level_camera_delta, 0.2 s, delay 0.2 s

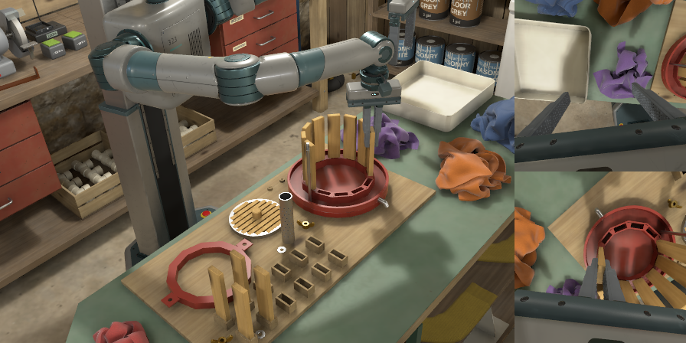R 231 812 1241, 0 100 0, -100 0 1, 11. L 370 711 1563, 0 100 0, -51 0 -86, 128. Base. Camera 967, -5 58 81, 100 9 0

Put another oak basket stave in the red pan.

R500501500500500500523 L500500500 B500500500
